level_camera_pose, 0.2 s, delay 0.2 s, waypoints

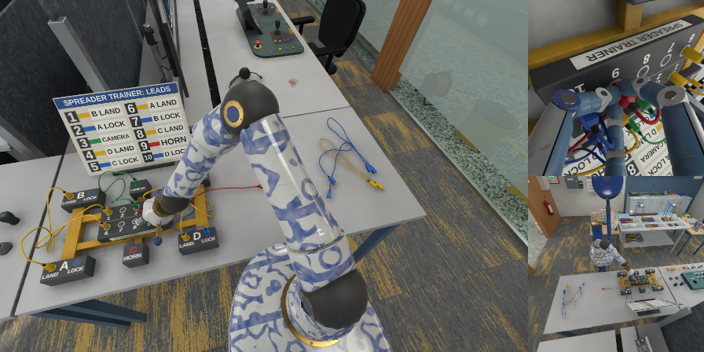R -373 719 346, -60 78 17, -73 -62 30, 2, tips 0 -3 142, 12 4 145, -11 5 145. Base. Camera 1585, 0 81 58, 100 0 0
R407680337440578517427438530002t500500500i500500500m500500500 B500500500

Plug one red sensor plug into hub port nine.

R406679337440578517427438530000t500503497i484494491m515492490
